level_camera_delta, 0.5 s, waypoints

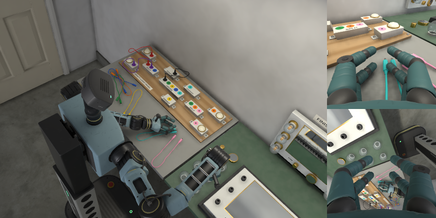R 264 1197 579, -4 99 13, -96 0 -27, 31, tips 19 -24 131, 19 24 131, -19 24 131, -19 -24 131. L 156 1465 1024, 95 26 15, 16 0 -99, 19, tips 19 18 131, 19 -17 131, -19 -17 131, -19 18 131. Base. Camera 1500, 6 79 61, 100 -7 0

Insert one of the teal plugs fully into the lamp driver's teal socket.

R500500500500500500501t500500500i500501500m500500500r500500500 L500504500500500500499t500500501i500500500m500500500r500500500 B500500500
